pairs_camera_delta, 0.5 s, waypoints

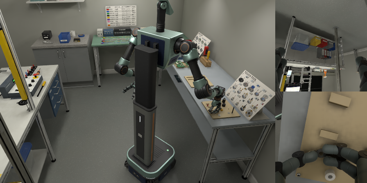R 671 190 1738, 0 84 54, 91 -23 36, 7, tips 0 -14 129, 12 10 131, -12 11 131. L -95 30 1964, -59 80 -5, 62 42 -67, 126, tips 0 75 145, 12 -74 147, -12 -74 147. Base. Camera 1964, -1 -84 -54

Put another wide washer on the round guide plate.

R: position x=+2 y=-126 z=+111 rotation rx=-0.4 ry=-25.2 rz=-16.2 grip=-7 thumb thumb_x=+0 thumb_y=+3 thumb_z=-2 index index_x=+0 index_y=-3 index_z=-1 middle middle_x=+0 middle_y=-2 middle_z=-2 | L: position x=+0 y=+0 z=+0 | base forward=+0 left=+0 turn_left=+0.0
